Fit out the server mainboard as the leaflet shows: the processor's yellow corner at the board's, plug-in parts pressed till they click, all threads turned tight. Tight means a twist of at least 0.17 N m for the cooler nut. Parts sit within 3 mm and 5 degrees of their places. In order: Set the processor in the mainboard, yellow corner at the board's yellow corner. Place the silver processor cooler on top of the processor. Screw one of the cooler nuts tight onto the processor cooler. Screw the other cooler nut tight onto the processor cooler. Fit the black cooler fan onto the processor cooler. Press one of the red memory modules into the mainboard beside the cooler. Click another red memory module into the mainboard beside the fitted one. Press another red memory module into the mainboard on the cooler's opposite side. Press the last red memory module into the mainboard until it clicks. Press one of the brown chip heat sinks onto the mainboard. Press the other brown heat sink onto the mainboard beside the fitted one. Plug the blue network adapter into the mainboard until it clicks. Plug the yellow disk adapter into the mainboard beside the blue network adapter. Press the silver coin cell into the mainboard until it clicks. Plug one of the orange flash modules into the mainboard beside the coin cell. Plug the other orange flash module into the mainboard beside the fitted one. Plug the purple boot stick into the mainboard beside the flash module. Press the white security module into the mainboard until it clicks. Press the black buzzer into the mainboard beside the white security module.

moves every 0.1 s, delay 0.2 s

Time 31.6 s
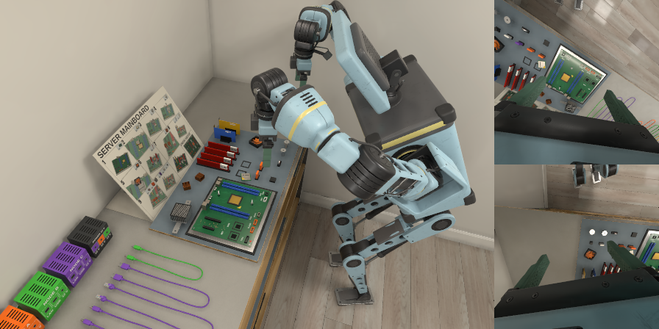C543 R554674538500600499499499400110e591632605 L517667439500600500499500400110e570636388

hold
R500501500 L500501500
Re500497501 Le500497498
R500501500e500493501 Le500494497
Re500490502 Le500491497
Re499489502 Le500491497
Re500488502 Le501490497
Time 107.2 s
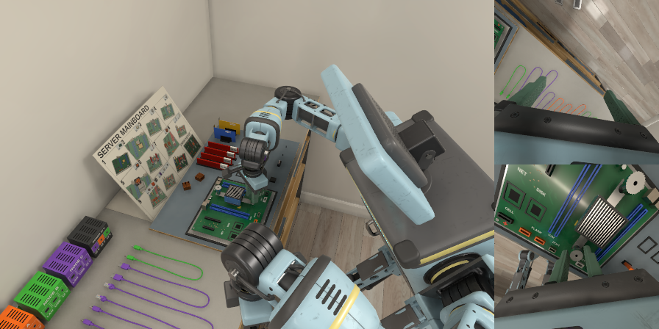C543 R508723443500600499443501582028e540673513 L505667321500600500517500402110e567630278

R500500500500444500500
R500500500500444500500e500500500
R499500500500444500500
R500500500500444500500
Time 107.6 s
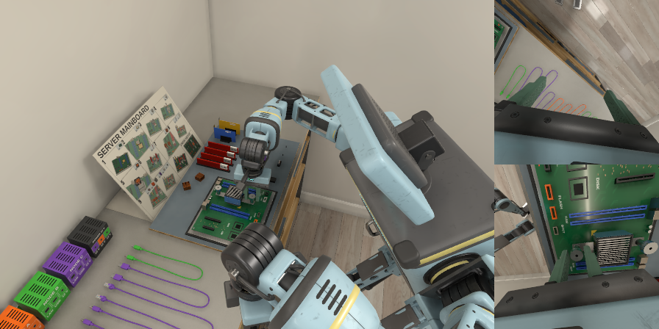C543 R508723443500600499401500511028e540673513 L505667321500600500517500402110e567630278

R500500500500444500500e501498502
R500500500500444500500
R500500500500444500500
R500500500500444500500
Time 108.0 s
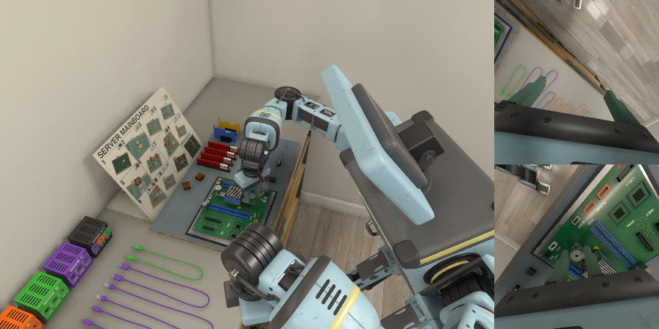C543 R508723443500600499426500432028e540673513 L505667321500600500517500402110e567630278

R500500500500444500500e501499502
R500500500500444500500
R500500500500444500500
R500500500500444500500
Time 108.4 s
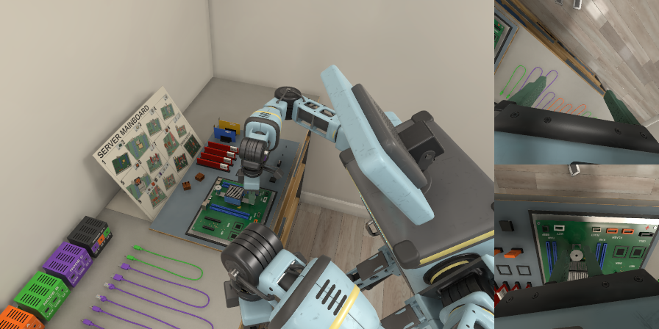C543 R508723443500600499492499400028e540673513 L505667321500600500517500402110e567630278

R500500500500447500483e500499500
R500500500500482500500
R500500500500527500500
R500500500500550500500
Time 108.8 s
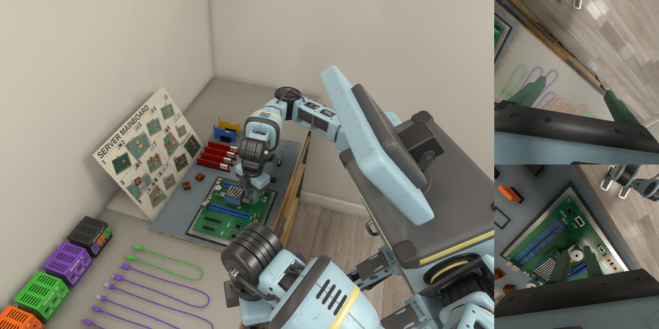C543 R508723443500600499576499435024e540674513 L505666321500600500517500402110e567630278

R500500500500556500500e500497500
R500500500500556500500
R500500500500557500500
R500500500500556500500
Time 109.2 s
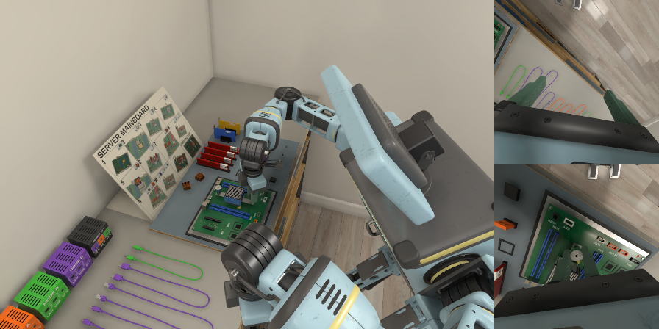C543 R508723443500600499526499404021e540673513 L505667321500600500517500402110e567630278

R500500500500556500500e500497500
R500500500500556500500
R500500500500556500500
R500500500500556500500
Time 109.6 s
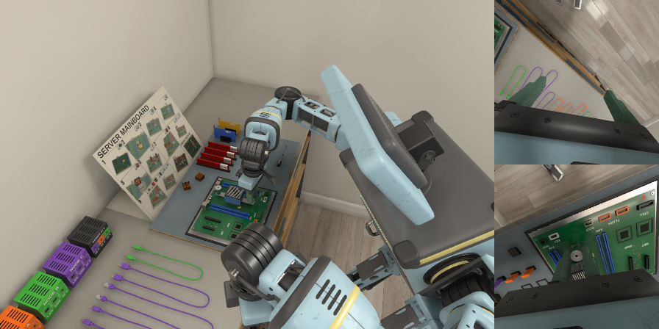C543 R508723443500600499453499412021e540673513 L505667321500600500517500402110e567630278

R500500500500556500500
R500500500500556500500e500497500
R500500500500556500500
R500500500499556500500
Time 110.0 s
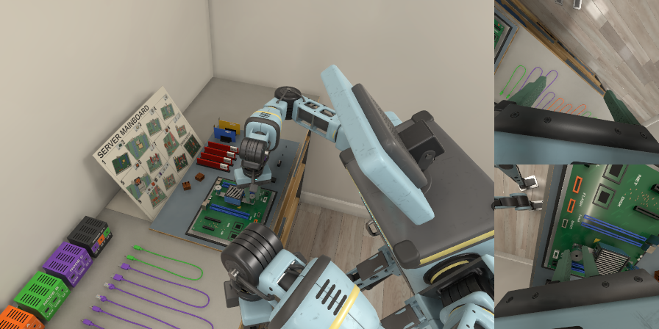C543 R508723443500600499401500488021e540674513 L505667321500600500517500402110e567630278

R500500500499556500500
R500500500500556500500e499498499
R500500500500556499500
R500500500500556499500
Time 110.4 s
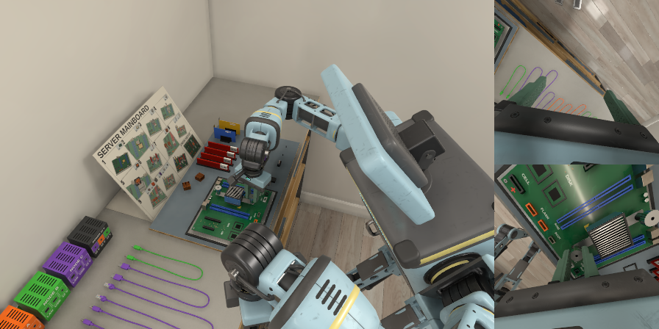C543 R508723443500600499426500567021e540673513 L505667321500600500517500402110e567630278

R500499500500556500500
R500499500500556500500e500497500
R500499500500556500500
R500499500500556500500
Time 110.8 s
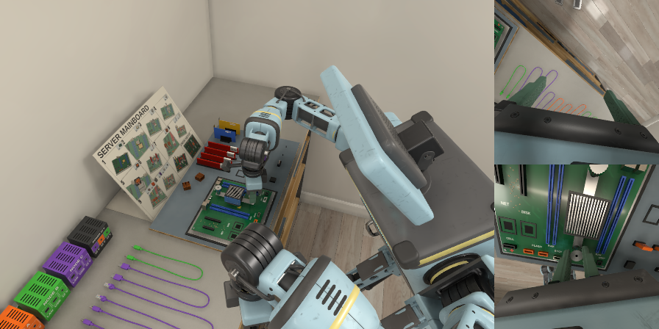C543 R508723443500600499491501600021e540673513 L505667321500600500517500402110e567630278

R500499500500556500500
R500499500500556500500e500497500
R500499500500541500500
R500499500500518500500
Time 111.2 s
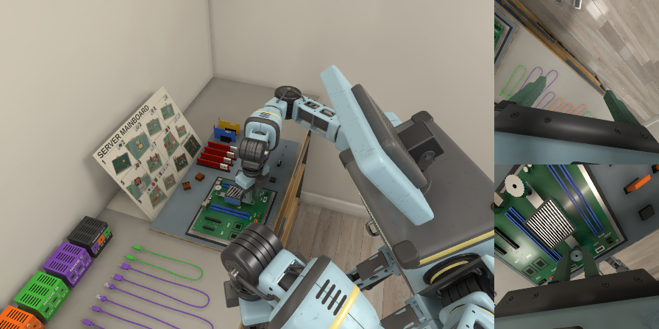C543 R508723443500600499577501564021e540673513 L505667321500600500517500402110e567630278

hold
hold
R500499500500500500500
R500499500500500500510
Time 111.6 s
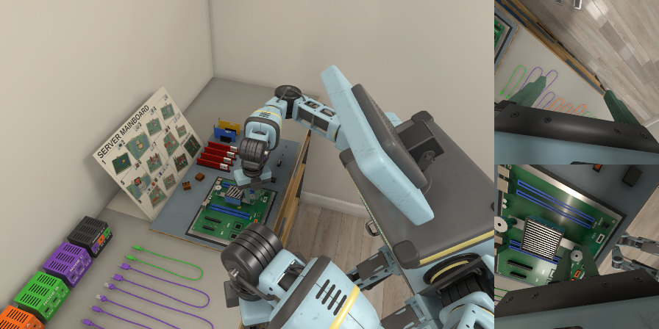C543 R508723443500600499595500532021e540672513 L505667321500600500517500402110e567630278

R500499500500485500507
R500500500500462500500
R500501500500449500500
R500501500500444500500e500499500
R500500500500443500500
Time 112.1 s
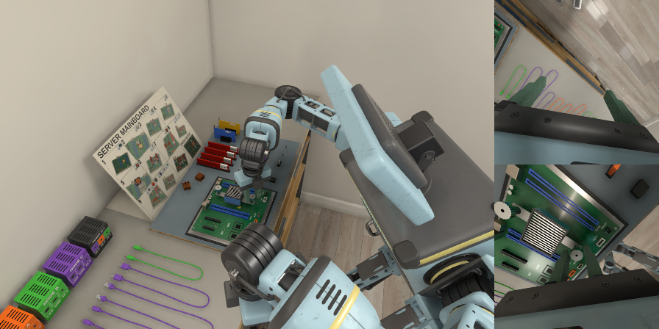C543 R508723443500600499583501556028e540673513 L505667321500600500517500402110e567630278

R500500500500444500500
R500500500500444500500
R500500500500444500500e501498502
R500500500500444500500
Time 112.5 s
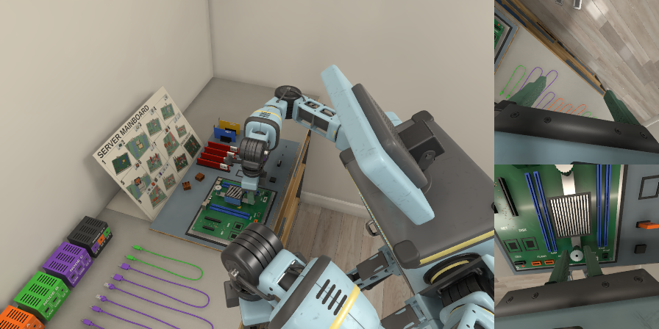C543 R508723443500600499523501597028e540673513 L505667321500600500517500402110e567630278

R500500500500444500500
R500500500500444500500
R500500501500444500500e500499500
R500500500499444500500
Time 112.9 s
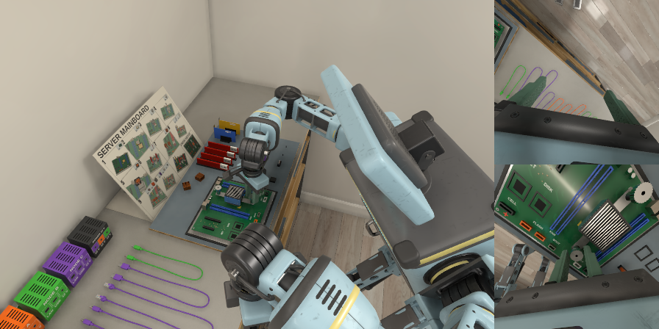C543 R508723443500600499442501581028e540673513 L505667321500600500517500402110e567630278

R500500500499444500500
R500500500500444501500
R500500500500444501500e501498501
R500500500500444500500
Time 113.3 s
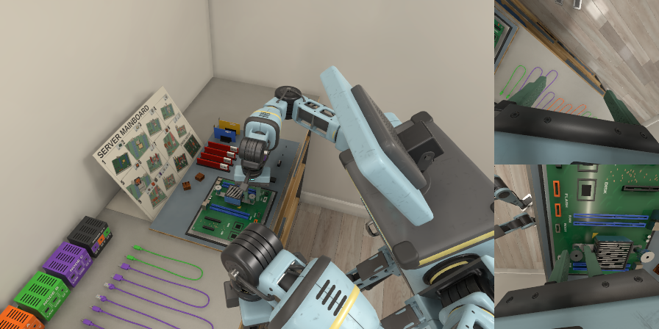C543 R508723443500600499400500498028e540673513 L505667321500600500517500402110e567630278

R500500500500445500500
R500501500500445500500
R500500500500444500500e500498500
R500500500500444500500
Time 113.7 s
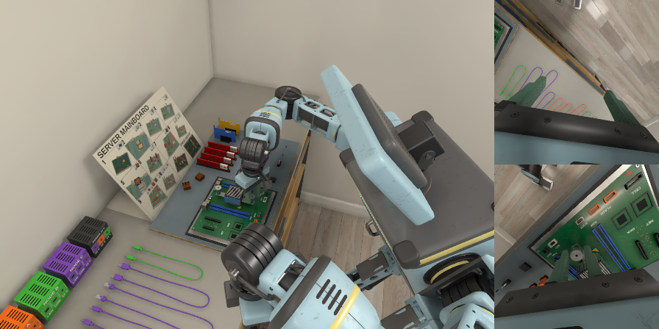C543 R508723443500600499428499431028e540673513 L505667321500600500517500402110e567630278

R500499500500444501500
R500500500500444501500
R500500500500444500500
R500500500501444500500e498498498
